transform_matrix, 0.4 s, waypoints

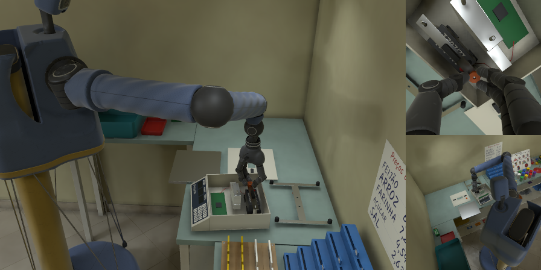R 683 -475 85, 1 0 -100, -35 94 0, 13, tips 0 -19 176, 15 16 177, -15 17 177. Base. Camera -79 -1553 1048, 39 78 -49, 89 -45 -1
matrix: -0.937 -0.350 0.006 0.683 -0.350 0.937 0.003 -0.475 -0.007 0.001 -1.000 0.085; gripper: 0.013; thumb: 0.000 -0.019 0.176; index: 0.015 0.016 0.177; middle: -0.015 0.017 0.177
base: 0.000 0.000 0.000

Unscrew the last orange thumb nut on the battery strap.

matrix: -0.995 -0.103 0.006 0.682 -0.103 0.995 0.003 -0.474 -0.007 0.003 -1.000 0.090; gripper: 0.021; thumb: 0.000 -0.023 0.176; index: 0.015 0.020 0.177; middle: -0.015 0.022 0.177
